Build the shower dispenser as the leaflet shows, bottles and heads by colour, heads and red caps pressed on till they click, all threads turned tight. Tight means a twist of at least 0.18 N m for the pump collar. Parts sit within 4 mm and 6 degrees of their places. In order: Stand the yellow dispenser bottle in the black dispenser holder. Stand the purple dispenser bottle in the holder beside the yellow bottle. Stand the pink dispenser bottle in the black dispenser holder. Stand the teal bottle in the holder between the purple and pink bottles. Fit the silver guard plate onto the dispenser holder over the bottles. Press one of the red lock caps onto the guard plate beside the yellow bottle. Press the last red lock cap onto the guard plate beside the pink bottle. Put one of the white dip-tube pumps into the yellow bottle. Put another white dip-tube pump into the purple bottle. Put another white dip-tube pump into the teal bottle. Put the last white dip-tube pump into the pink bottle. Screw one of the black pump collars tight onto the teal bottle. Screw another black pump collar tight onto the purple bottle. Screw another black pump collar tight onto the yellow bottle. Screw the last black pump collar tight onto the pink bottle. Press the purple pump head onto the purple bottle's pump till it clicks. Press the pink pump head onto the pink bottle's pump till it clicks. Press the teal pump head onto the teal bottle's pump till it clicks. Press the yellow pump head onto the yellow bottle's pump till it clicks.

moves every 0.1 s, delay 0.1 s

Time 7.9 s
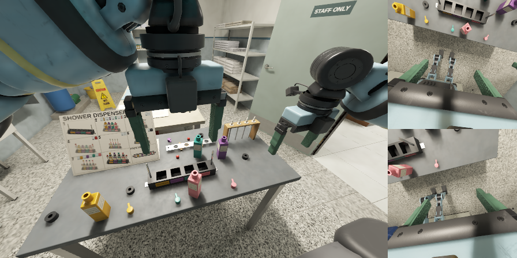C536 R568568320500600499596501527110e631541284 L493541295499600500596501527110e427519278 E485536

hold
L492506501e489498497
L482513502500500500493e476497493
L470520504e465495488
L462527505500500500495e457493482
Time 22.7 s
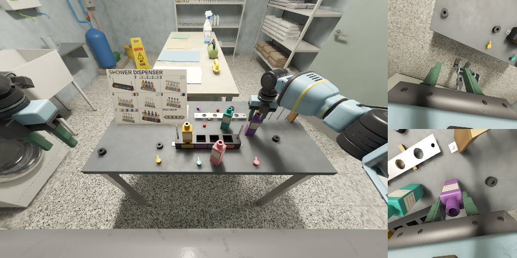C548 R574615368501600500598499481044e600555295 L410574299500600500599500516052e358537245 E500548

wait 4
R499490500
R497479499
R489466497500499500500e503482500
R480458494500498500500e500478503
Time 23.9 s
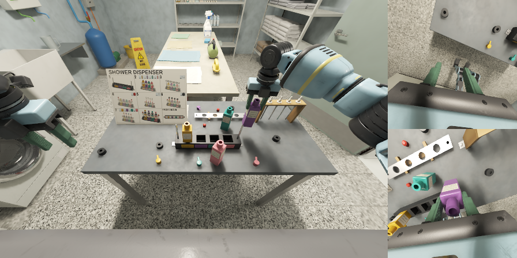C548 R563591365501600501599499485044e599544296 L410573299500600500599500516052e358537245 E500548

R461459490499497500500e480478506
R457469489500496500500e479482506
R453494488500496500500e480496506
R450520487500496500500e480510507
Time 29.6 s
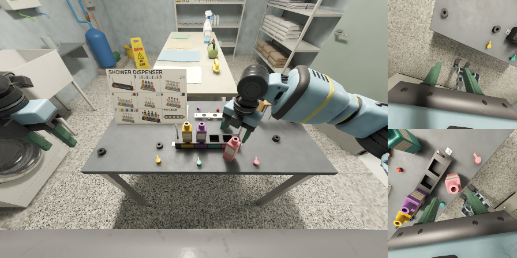C548 R537598328501600500577500436067e605550293 L410573299500600500599500516052e358537245 E500548

R501501501500500500500
R500500500
hold
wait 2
R500507500
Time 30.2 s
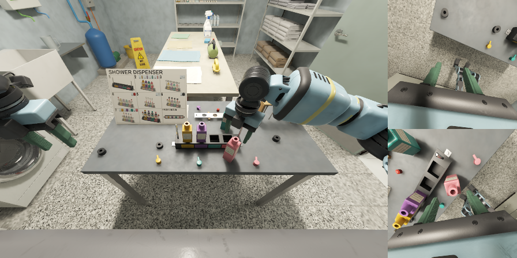C548 R538598329501600500577499436067e606551292 L410573299500600500599500516052e358537245 E500548

R501515501500500500495
R502523501e502507498
R503527501500500500495
R503525500
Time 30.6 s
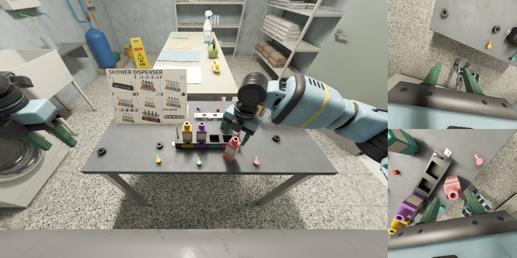C548 R539604329501600500577499436062e606553292 L410573299500600500599500516052e358537245 E500548

R502521500
R501515500
R500509501
R500505500
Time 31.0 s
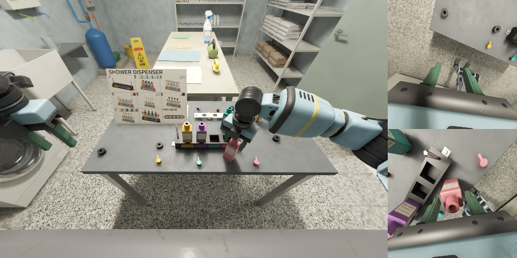C548 R540613329501600500577500436059e607557291 L410573299500600500599500516052e358537245 E500548

hold
R501500500
R501499500500500500495
hold
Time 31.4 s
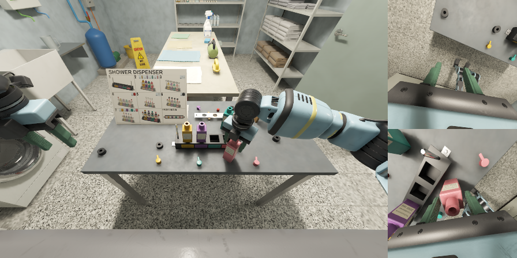C548 R540615329501600500577500436059e607558291 L410573299500600500599500516052e358537245 E500548

R499500500500500500495
hold
R500500500500500500495
hold
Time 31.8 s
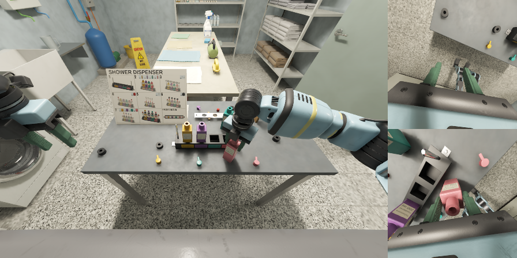C548 R540615329501600500577500436049e607558291 L410573299500600500599500516052e358537245 E500548

R500500500500500500495
hold
R500500500500500500495
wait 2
R500490500
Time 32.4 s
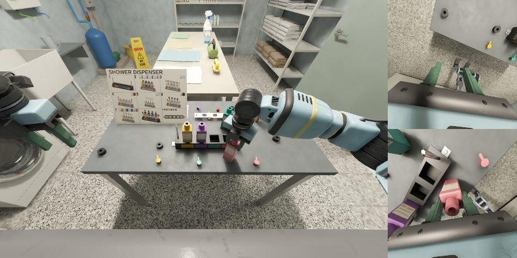C548 R540615329501600500577500436044e607558290 L410573299500600500599500516052e358537245 E500548

R500479500
R500465501500499500500
R500455504500496500500e498477504
R499449514500486500500e493472507
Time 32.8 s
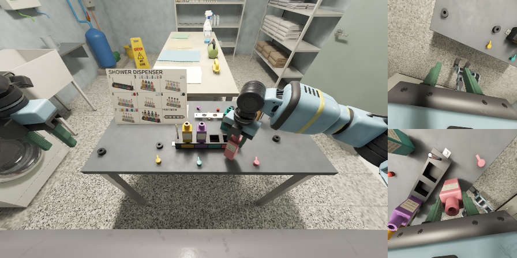C548 R540606329501600500577500436044e607554291 L410573299500600500599500516052e358537245 E500548

R499449524499474500500e486473510
R499452531499466500500e481475511
R499457534500464500500e478476511
R499481529500469500500
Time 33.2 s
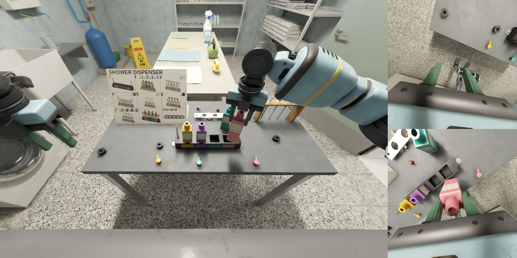C548 R539584339500600500594500467044e602543295 L410574299500600500599500516052e358537245 E500548

R499507520500477500500
R500527511501488500500
R501537504
R501537500
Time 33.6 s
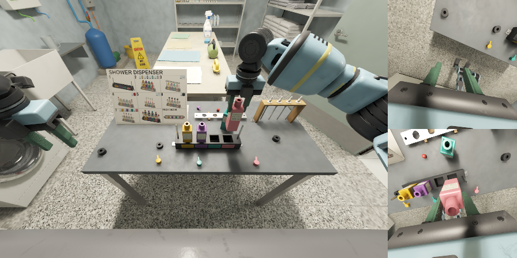C548 R539584348500600500600500501044e596542297 L410574299500600500599500516052e359537245 E500548

R500531500500500500500
R500522500
R500514500
R500506500
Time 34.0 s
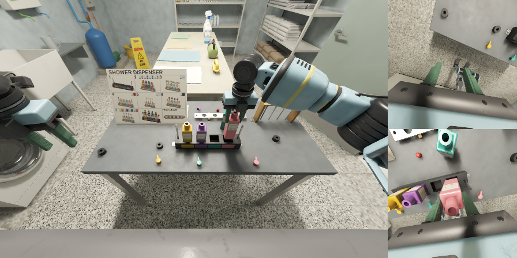C548 R539598348500600500600500501044e597550297 L410574299500600500599500516052e358537245 E500548

hold
hold
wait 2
R501505500e501498500
R501510500500499500500
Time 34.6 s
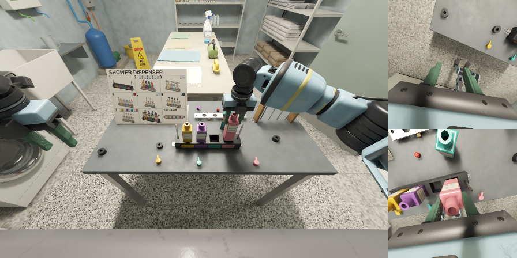C548 R539600348500600500600500501044e597550297 L410574299500600500599500516052e358537245 E500548

R501514500
R501516500
R500519500
R500521500
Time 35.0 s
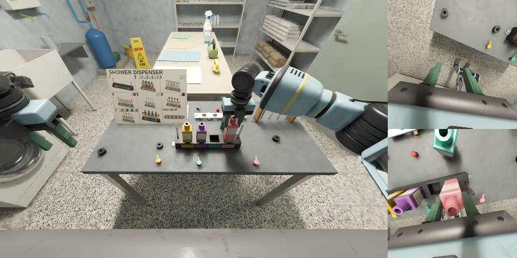C548 R539605348500600500600500502044e597552297 L410574299500600500599500516052e358537245 E500548

R500517500
R500511500
hold
hold
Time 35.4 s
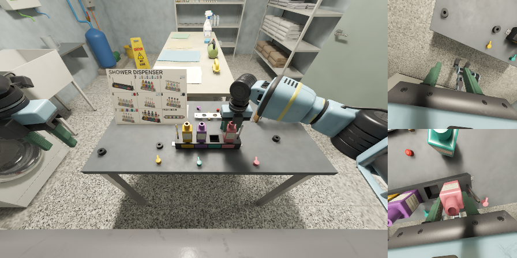C548 R539613348500600500600500502044e597556296 L410574299500600500599500516052e358537245 E500548

hold
R499500500500500500510
R499500500500500500508
hold
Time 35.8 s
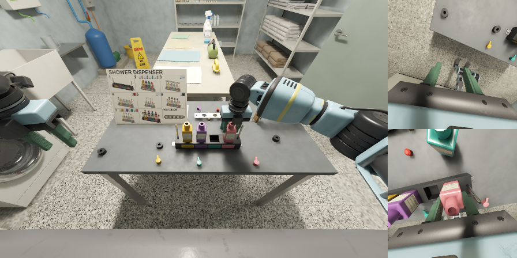C548 R539613348500600500600500502051e597556296 L410574299500600500599500516052e358537245 E500548

hold
R501495500
R501485500
R501471498500501500500
